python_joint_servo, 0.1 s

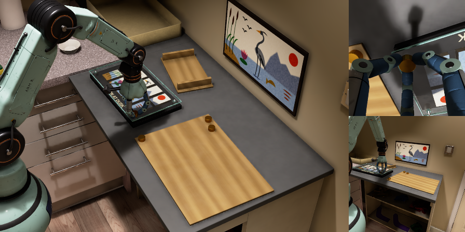R joints -22 25 105 -4 44 -26, 435 182 54, -1 0 -100, 62 78 -1, 19, tips 0 -17 146, 16 8 146, -15 10 145. Torso joints 286. Base. Camera 72 -1130 1171, 28 71 -64, 93 -37 0
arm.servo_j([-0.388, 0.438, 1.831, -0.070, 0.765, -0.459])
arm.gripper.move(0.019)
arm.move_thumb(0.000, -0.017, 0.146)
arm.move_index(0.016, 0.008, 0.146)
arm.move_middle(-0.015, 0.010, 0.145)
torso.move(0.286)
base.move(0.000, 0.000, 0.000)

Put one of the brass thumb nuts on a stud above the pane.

arm.servo_j([-0.385, 0.440, 1.830, -0.063, 0.763, 0.026])
arm.gripper.move(0.004)
arm.move_thumb(0.000, -0.008, 0.142)
arm.move_index(0.004, 0.004, 0.140)
arm.move_middle(-0.006, 0.001, 0.140)
